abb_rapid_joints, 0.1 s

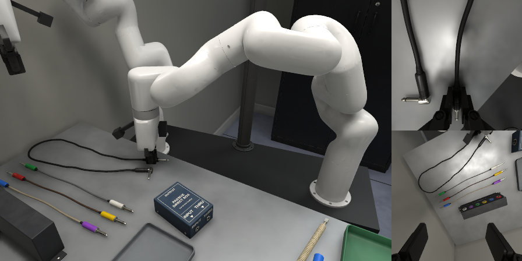R joints 61 -30 -52 90 -24 108 -143, 420 -449 355, 0 0 -100, 52 85 0, 89. L joints 59 28 15 96 -8 57 7, 243 -225 25, 0 0 -100, -94 -34 0, 13. Camera 828 165 557, -78 -32 -54, -37 93 0
T_ROB_R: MoveAbsJ [61.3,-29.9,-51.9,89.6,-24.3,108.3,-143.2], vmax, fine, tool0;
T_ROB_R: g_MoveTo 89.0;
T_ROB_L: MoveAbsJ [58.9,27.8,15.3,96.1,-8.5,57.4,6.8], vmax, fine, tool0;
T_ROB_L: g_MoveTo 12.7;

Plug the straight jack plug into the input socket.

T_ROB_L: MoveAbsJ [58.9,27.5,15.4,96.1,-8.4,57.6,6.8], vmax, fine, tool0;
T_ROB_L: g_MoveTo 0.0;
